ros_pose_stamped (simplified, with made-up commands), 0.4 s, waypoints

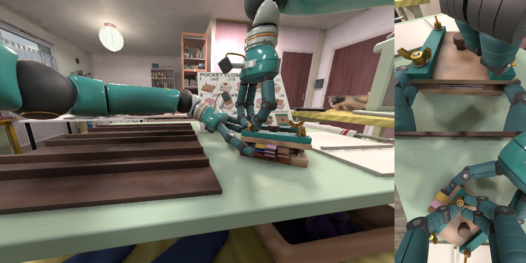R 487 -89 876, 0 0 -100, 96 28 -1, 6, tips 0 -12 146, 12 14 147, -12 8 145. L 527 -105 823, -34 -84 -42, -91 40 -7, 118, tips 0 69 145, 12 -67 145, -12 -66 148. Base. Camera 184 9 924, 97 9 -23, 9 -100 0
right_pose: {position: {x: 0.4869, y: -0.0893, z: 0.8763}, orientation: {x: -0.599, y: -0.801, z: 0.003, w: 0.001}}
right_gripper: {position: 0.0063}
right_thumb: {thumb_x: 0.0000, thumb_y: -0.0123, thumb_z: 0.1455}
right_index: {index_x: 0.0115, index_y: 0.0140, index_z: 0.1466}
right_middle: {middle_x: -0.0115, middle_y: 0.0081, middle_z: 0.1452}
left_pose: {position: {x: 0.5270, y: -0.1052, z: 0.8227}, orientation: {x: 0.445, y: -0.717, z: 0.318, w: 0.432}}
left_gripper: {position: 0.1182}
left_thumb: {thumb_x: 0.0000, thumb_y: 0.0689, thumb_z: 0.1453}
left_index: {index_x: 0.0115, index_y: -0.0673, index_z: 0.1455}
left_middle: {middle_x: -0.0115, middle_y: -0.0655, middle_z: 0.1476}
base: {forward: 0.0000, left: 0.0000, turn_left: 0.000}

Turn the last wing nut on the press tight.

right_pose: {position: {x: 0.4863, y: -0.0904, z: 0.8751}, orientation: {x: -0.717, y: -0.697, z: 0.002, w: 0.002}}
right_gripper: {position: 0.0000}
right_thumb: {thumb_x: 0.0000, thumb_y: -0.0086, thumb_z: 0.1442}
right_index: {index_x: 0.0115, index_y: 0.0110, index_z: 0.1456}
right_middle: {middle_x: -0.0115, middle_y: 0.0085, middle_z: 0.1454}
left_pose: {position: {x: 0.5271, y: -0.1049, z: 0.8225}, orientation: {x: 0.450, y: -0.714, z: 0.321, w: 0.430}}
left_gripper: {position: 0.1036}
left_thumb: {thumb_x: 0.0000, thumb_y: 0.0377, thumb_z: 0.1488}
left_index: {index_x: 0.0115, index_y: -0.0557, index_z: 0.1478}
left_middle: {middle_x: -0.0115, middle_y: -0.0354, middle_z: 0.1506}
base: {forward: 0.0000, left: -0.0001, turn_left: 0.000}
